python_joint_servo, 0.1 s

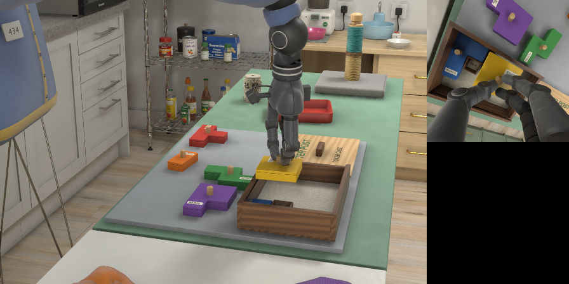R joints 110 35 -114 99 -68 18 44, 804 -162 133, -1 13 -99, -34 93 12, 0, tips 0 -11 177, 15 17 178, -15 5 176. Torso joints 612. Camera 889 -1516 643, -16 93 -34, 98 17 0
arm.servo_j([1.921, 0.603, -1.998, 1.719, -1.193, 0.310, 0.770])
arm.gripper.move(0.000)
arm.move_thumb(0.000, -0.011, 0.177)
arm.move_index(0.015, 0.017, 0.178)
arm.move_middle(-0.015, 0.005, 0.176)
torso.move(0.612)

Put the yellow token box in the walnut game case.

arm.servo_j([1.920, 0.598, -2.000, 1.719, -1.197, 0.307, 0.777])
arm.move_thumb(0.000, -0.004, 0.174)
arm.move_index(0.015, 0.007, 0.175)
